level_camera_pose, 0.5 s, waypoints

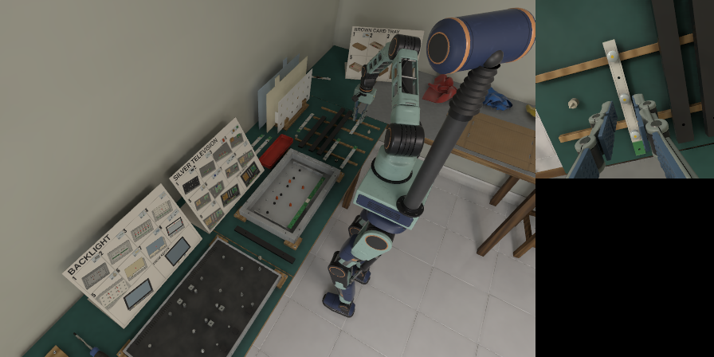R 487 1175 1424, 1 100 0, -85 0 53, 24. Base. Camera 1226, 0 76 65, 100 0 0
R622794606501600500415500553024 B500500500

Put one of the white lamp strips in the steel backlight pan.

R622802606500600500415500552024
